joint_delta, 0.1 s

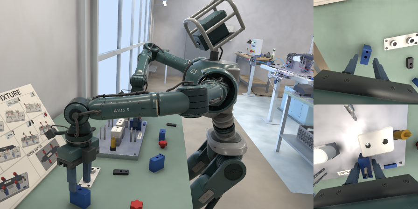R joints 110 5 -114 101 -73 66 88, 371 39 53, 0 0 -100, 1 -100 0, 36. L joints 110 71 -120 64 101 -83 -34, 452 586 69, 0 0 -100, -41 -91 0, 44. Torso joints 356. Base. Camera 233 1179 482, 4 -96 -28, -100 -6 7

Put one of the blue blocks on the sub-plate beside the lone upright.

R512505512501512513496503 L470500501500505529499500 B500500500
